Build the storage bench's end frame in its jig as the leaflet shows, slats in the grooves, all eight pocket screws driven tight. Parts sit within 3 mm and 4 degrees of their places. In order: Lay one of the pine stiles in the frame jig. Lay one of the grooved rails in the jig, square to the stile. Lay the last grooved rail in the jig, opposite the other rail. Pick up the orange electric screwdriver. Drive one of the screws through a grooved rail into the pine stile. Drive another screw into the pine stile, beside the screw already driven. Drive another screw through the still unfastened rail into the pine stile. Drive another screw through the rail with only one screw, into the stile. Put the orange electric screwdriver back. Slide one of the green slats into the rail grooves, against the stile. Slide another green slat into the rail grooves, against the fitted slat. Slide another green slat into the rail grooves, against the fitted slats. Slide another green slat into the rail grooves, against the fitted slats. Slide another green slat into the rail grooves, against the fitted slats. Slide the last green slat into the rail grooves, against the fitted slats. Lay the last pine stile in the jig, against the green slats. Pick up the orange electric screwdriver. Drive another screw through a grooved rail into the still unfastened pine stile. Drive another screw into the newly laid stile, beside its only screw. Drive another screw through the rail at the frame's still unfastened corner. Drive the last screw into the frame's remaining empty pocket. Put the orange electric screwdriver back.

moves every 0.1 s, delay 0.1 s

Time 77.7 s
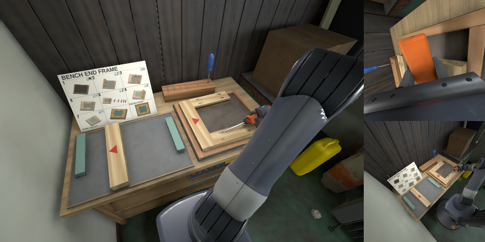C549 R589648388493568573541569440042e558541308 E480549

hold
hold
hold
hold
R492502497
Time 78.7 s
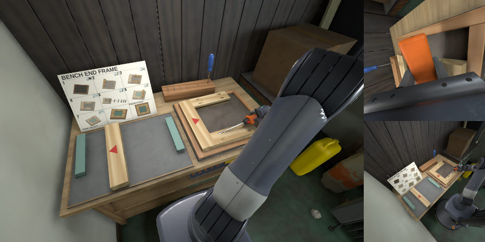C549 R589648387493568573540569440042e558541308 E480549

hold
hold
R492503497
R492503497
R491503497
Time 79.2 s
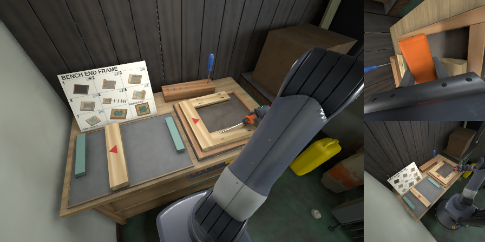C549 R588648387493568573541569440042e557541308 E480549

hold
hold
R491503497
hold
hold
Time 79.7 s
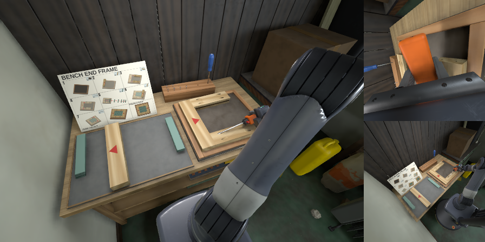C549 R588648387493568573541569440042e557541308 E480549

R491503497
hold
R491503497
hold
R491504496
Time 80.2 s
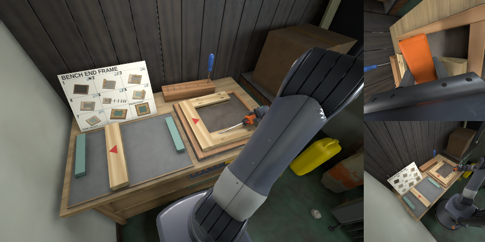C549 R588648387493568573541569440042e557541308 E480549

hold
hold
R491503497
R491503497
R491503497
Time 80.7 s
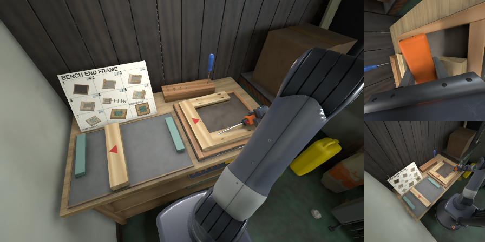C549 R587648387493567574541569441042e557541308 E480549

hold
R490504496
hold
hold
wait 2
R497502499
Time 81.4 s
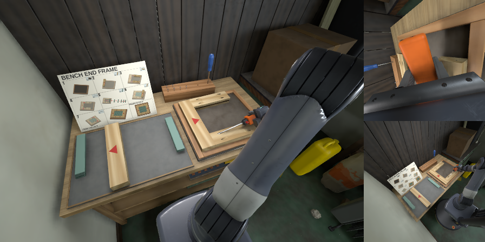C549 R587648387493567574541570441042e557541308 E480549

R504500501
R514495504
R523491507
R528489510
R525487513502499499500
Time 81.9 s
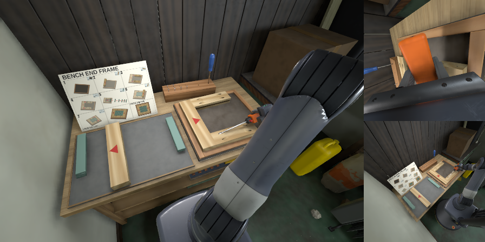C549 R594647389493569572541568440042e560542308 E480549

R510484517504497497500
R492480522507495495500
R476474528509492493500
R467469532512490492500
R461466534513488491500
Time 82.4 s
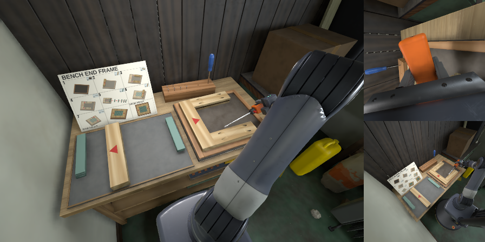C549 R595638400491562578550570450042e559542310 E480549

R458466533513487491500
R456465531514488491500
R455466529514488491500
R454466527514487490500
R453467525514487490500
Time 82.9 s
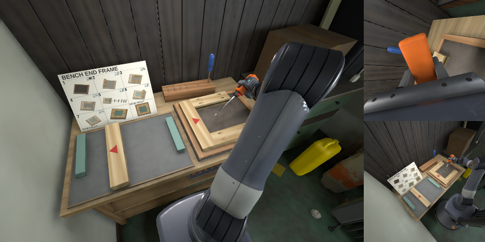C549 R572620418481543588571568481042e549539312 E480549

R451468523514487491500
R449468521515487490500
R448469518515486490500
R446469516515486490500
R446472513515486490500
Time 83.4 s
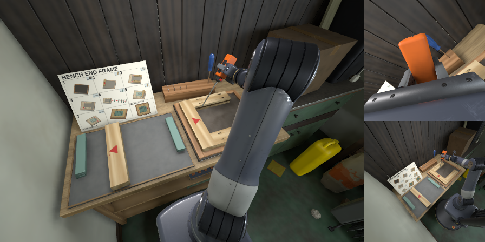C549 R545602431465524591583553518042e541539314 E480549

R443473512516485489500
R444478513515486489500
R444482517514487490500
R447490525512489492500
R451497531510491493500
